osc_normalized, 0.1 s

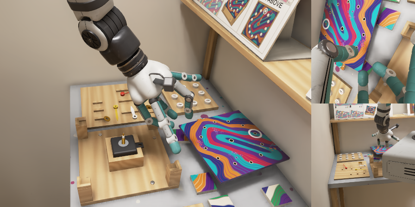R 406 -397 132, 16 -61 -77, 5 79 -62, 34, tips 0 -26 146, 109 -35 132, 14 20 147, -14 20 146, -110 -36 131. Base. Camera -55 -494 510, 76 25 -59, 35 -94 5

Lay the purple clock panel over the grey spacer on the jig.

[0.012, -0.020, 0.000, -0.024, 0.035, 0.090, 0.57, 0.000, 0.000, 0.000, 0.000, 0.000, 0.000, 0.000, 0.000, 0.000, 0.000, 0.000, 0.000, 0.000, 0.000, 0.000, 0.000, 0.000, 0.000]
